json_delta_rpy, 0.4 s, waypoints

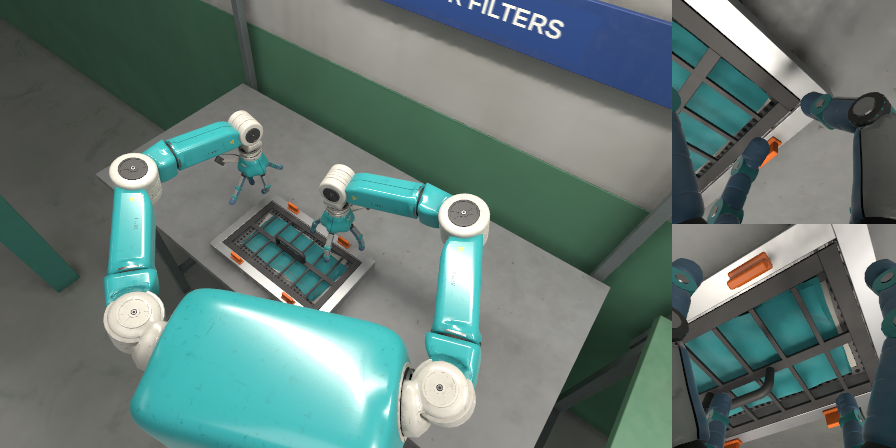R 444 -8 123, 0 0 -100, -98 17 0, 125, tips 0 -70 123, 69 0 123, 0 69 123, -69 0 123. L 571 259 128, 0 0 -100, 48 88 0, 34, tips 0 24 123, 94 0 111, 0 -24 123, -92 0 112. Base. Camera -176 -144 1030, 59 13 -80, 22 -97 0

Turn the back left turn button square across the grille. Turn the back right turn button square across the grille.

{"right": {"position": {"x": 31.7, "y": -63.7, "z": -17.4}, "rotation": {"roll": -0.4, "pitch": 0.0, "yaw": -15.0}, "thumb": {"thumb_x": 0.0, "thumb_y": 0.1, "thumb_z": 0.0}, "index": {"index_x": -0.5, "index_y": 0.0, "index_z": 0.0}, "middle": {"middle_x": 0.0, "middle_y": -0.4, "middle_z": 0.3}, "ring": {"ring_x": 0.2, "ring_y": 0.0, "ring_z": 0.0}}, "left": {"position": {"x": 25.8, "y": -80.6, "z": -19.9}, "rotation": {"roll": -0.1, "pitch": -0.3, "yaw": 2.1}, "grip": 0.28, "thumb": {"thumb_x": 0.0, "thumb_y": -0.1, "thumb_z": 0.0}, "index": {"index_x": 2.8, "index_y": 0.0, "index_z": -2.8}, "middle": {"middle_x": 0.0, "middle_y": -0.1, "middle_z": 0.4}, "ring": {"ring_x": -2.6, "ring_y": 0.0, "ring_z": -2.3}}, "base": {"forward": 0.7, "left": 0.0, "turn_left": 0.0}}
